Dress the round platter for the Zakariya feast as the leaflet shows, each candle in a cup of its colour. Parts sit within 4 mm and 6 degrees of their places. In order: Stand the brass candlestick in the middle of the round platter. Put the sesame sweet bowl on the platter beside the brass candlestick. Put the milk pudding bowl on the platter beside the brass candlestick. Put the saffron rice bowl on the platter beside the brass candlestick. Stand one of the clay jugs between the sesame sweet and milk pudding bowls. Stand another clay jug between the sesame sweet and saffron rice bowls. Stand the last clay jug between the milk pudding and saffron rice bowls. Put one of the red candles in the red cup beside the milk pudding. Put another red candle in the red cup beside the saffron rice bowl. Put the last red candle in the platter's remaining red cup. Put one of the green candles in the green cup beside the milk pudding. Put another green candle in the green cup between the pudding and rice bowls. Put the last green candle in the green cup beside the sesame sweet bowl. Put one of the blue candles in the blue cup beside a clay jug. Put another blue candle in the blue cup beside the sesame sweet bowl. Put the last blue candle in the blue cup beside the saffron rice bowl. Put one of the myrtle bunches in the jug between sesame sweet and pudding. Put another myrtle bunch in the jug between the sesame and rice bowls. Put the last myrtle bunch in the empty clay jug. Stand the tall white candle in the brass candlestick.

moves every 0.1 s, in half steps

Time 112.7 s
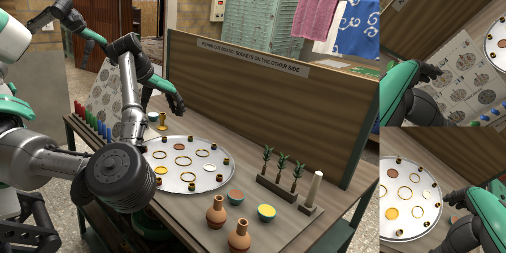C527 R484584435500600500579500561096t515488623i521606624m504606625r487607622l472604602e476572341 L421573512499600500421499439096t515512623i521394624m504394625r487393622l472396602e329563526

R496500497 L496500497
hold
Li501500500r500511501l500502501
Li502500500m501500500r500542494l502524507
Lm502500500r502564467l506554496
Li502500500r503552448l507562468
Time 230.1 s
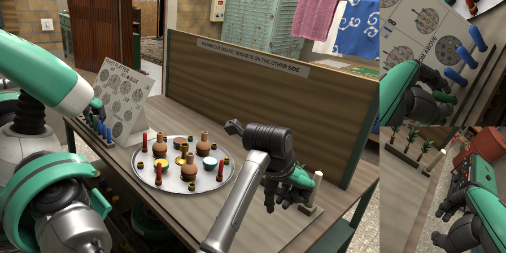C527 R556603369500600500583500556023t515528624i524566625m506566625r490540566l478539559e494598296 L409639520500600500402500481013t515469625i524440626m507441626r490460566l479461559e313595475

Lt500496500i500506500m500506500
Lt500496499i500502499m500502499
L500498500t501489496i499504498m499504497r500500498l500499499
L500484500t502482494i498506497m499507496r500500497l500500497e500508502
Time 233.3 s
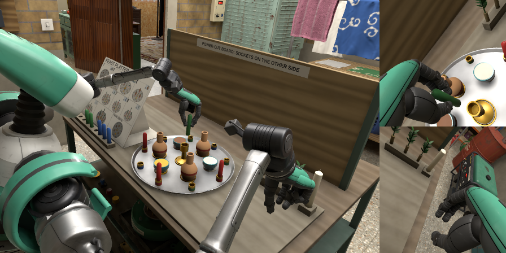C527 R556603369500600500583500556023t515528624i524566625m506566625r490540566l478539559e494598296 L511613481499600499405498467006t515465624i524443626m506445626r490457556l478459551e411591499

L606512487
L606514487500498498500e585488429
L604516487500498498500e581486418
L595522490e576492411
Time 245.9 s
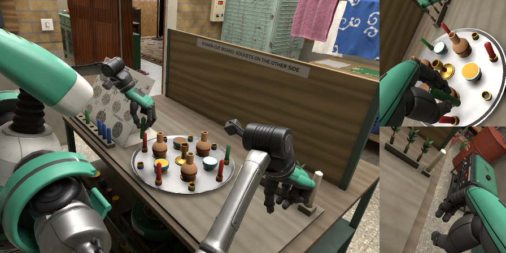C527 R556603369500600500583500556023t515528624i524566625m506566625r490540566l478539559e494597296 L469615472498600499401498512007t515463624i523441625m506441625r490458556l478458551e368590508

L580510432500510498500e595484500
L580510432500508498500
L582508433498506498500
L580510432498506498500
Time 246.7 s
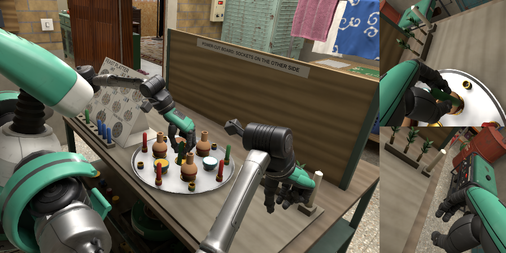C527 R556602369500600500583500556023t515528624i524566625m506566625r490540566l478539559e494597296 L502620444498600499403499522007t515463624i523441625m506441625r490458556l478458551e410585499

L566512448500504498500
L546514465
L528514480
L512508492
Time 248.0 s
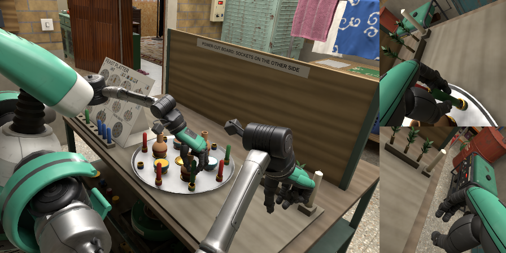C527 R556603369500600500583500556023t515528624i524566625m506566625r490540566l478539559e494598296 L512631436503600497403503524007t515464624i523442625m506442625r490457556l478458551e419591493

L498514500e498500502
L498512500
L500514500
L500520500
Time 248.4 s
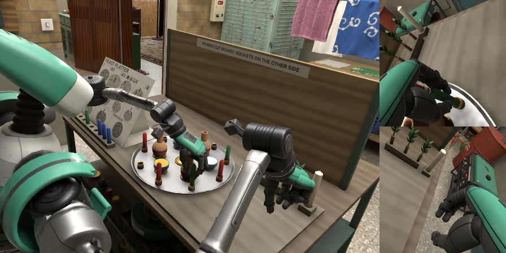C527 R556603369500600500583500556023t515528624i524566625m506566625r490540566l478539559e494597296 L512635436502600497403503524007t515464624i523442625m506442625r490457556l478458551e419592494

L500522500
L500518500
L500508500
L498502500
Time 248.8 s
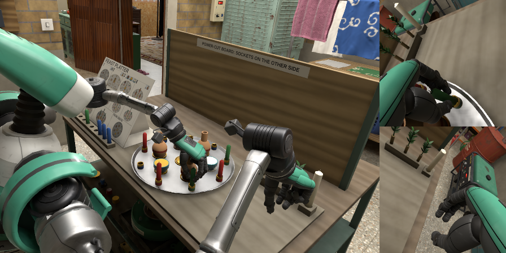C527 R556603369500600500583500556023t515528624i524566625m506566625r490540566l478539559e494598296 L512638436503600497403503524007t515464624i523442625m506442625r490457556l478458551e419594494

hold
hold
hold
L500500500500498500500t501492498i500505499m500504499
Lt500499500i500501500m500501500
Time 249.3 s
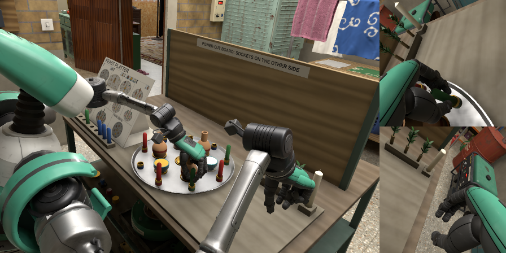C527 R556603369500600500583500556023t515528624i524566625m506566625r490540566l478539559e494598296 L512639435503600497403503524008t515464624i524442626m506441625r490457556l478458551e419594494

Lt500501500i500499500m500499500
Lt500501500i499498500m500498500
Lt500502500i499497500m500497500
L500496500t500503500i500497500m500497500
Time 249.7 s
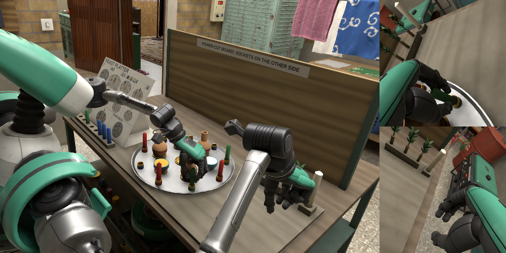C527 R556603369500600500583500556023t515528624i524566625m506566625r490540566l478539559e494598296 L512639435502600497403503524013t515466624i523439626m506439625r490457556l478458551e419594494

L500482500t500507500i500493500m500493500r500501504l501502502
L500466500m500495500r500501503l501502503
L500452500i500496500m501497500r500502507l500502506
L498442502500498500500r500501504l500501505e498472498
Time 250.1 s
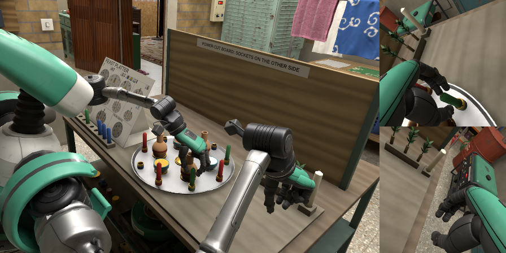C527 R556603369500600500583500556023t515528624i524566625m506566625r490540566l478539559e494598296 L512631436503600497403503523024t514473624i523433626m506433625r490459561l478461556e419591494

L493442505500494500500t501502500i500499500m501499500e494466499
L486446512500492500500r500500502
L465456529500490500500r500500502l501500502
L443474547500488500500r500500502
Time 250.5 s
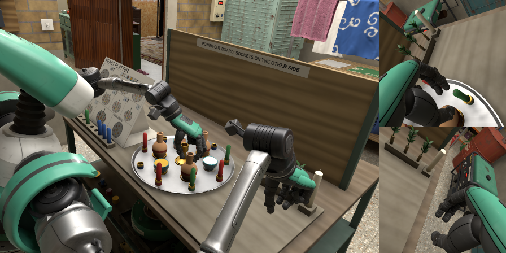C527 R556603369500600500583500556023t515528624i524566625m506566625r490540566l478539559e494598296 L507621440503600497401503517027t515474624i523432626m507433625r490459564l479461559e416585495

L427486561500486500500r500500502
L419496570500484502500e412498542
L417502571500480502500e404502539
L415504569500478502500e404504530
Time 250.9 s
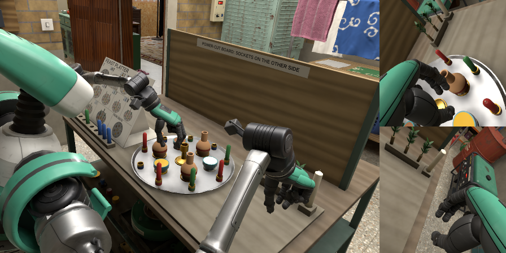C527 R556602369500600500583500556023t515528624i524566625m506566625r490540566l478539559e494598296 L492619453503600497400504506027t515474624i523432626m507433625r490459565l479461560e397585504

L415504569500478502500e403506522
L415502571499478504500
L415504571499474504500
L415504571502472502500
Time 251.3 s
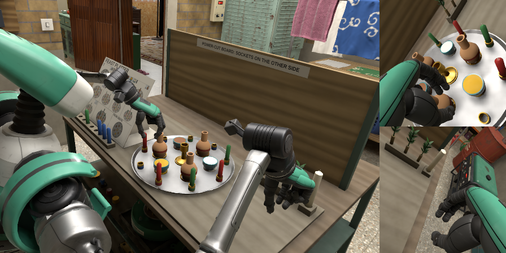C527 R556603369500600500583500556023t515528624i524566625m506566625r490540566l478539559e494598296 L474620468503600497401502488027t515474624i523432626m507433625r490459565l479461560e375588508

L417504571502472502500
L417504571499472504500
L415504571499472504500
L415502571500470502500
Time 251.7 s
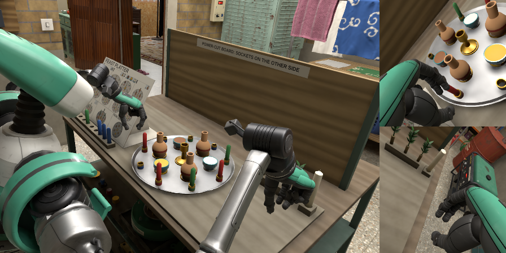C527 R556603369500600500583500556023t515528624i524566625m506566625r490540566l478539559e494598296 L454621485502600498406501465027t515474624i523432626m507433625r490459565l479461560e354592506

L417502571500470502500
L417502571502472502500
L417502569501474504500
L417504569499474504500
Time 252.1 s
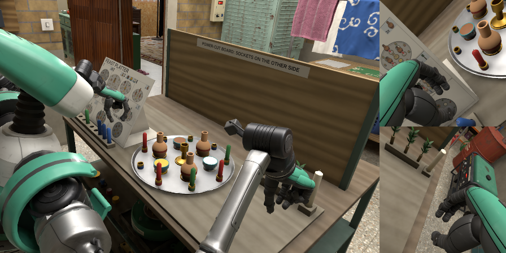C527 R556603369500600500583500556023t515528624i524566625m506566625r490540566l478539559e494598296 L436622501501600499416500446027t515474624i523432626m507433625r490459565l479461560e335596497

L417504569500476502500
L417502571500478502500e439520451
L417502571500480502500e449524453
L417502569502480502500
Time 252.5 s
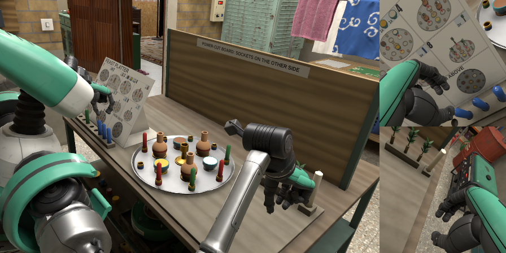C527 R556603369500600500583500556023t515528624i524566625m506566625r490540566l478539559e494598296 L418622516501600498426499433027t515474624i523432626m507433625r490459565l479461560e321600486

L417502569502482502500
L417504569500484502500
L422504564500486500500
L432506555502488500500e481512470
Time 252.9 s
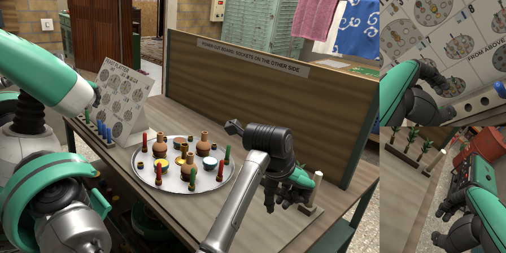C527 R556603369500600500583500556023t515528624i524566625m506566625r490540566l478539559e494598296 L401623531501600499434499425027t515474624i523432626m507433625r490459565l479461560e314602477

L453510541502490500500e489512482
L471512526
L486508512
L495504503500498502500
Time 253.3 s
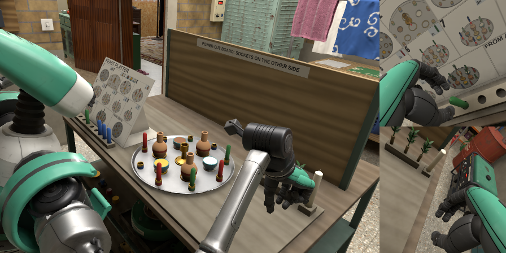C527 R556603369500600500583500556023t515528624i524566625m506566625r490540566l478539559e494598296 L395625536501600499437500423027t515474624i523432626m507433625r490459565l479461560e312604474

hold
hold
L502514498
L503532496t500497500i500504500m500503500
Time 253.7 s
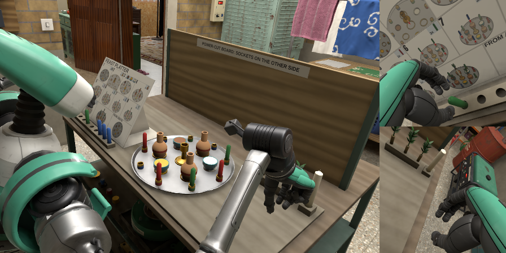C527 R556603369500600500583500556023t515528624i524566625m506566625r490540566l478539559e494598296 L396626536500600499437499422027t515474624i523432626m507433625r490459565l479461560e312604474

L502546498t500495500i500506500m500505500
L500552500502500500500i500507499
L500546500t500496500i500507499m500505500
L500536498t500496500i500506500m500505500
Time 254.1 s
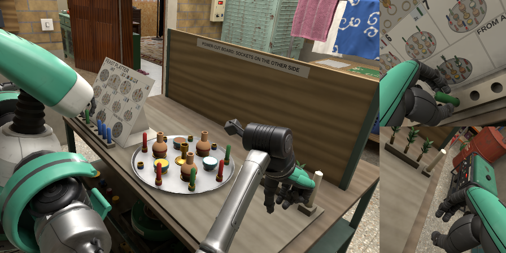C527 R556603369500600500583500556023t515528624i524566625m506566625r490540566l478539559e494598296 L396638535500600500437499422015t516469624i523440625m507438625r490459565l479461560e311604471

Lt500496500m500505500
L498506500t499496500i500505500m500505500
Lt499500500i500506500m499500500
Lt500496499i500502499m499502499
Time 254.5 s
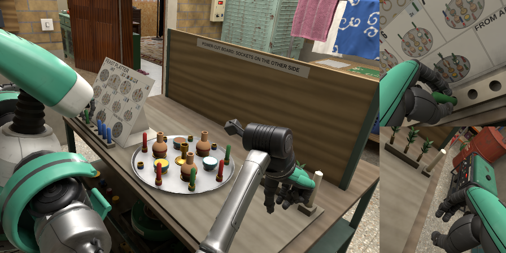C527 R556603369500600500583500556023t515528624i524566625m506566625r490540566l478539559e494598296 L396639535500600500437500422010t515468625i524445626m506441626r490459565l479461560e310603470

L500498500t501489497i499504498m499505498r500500499l500500498e500508500
L500484500t502483495i499505497m500508497r500500497
L500468500t502487496i499505498m500506497l501500497
L502448498t501488496i499506498m500507497r500500497
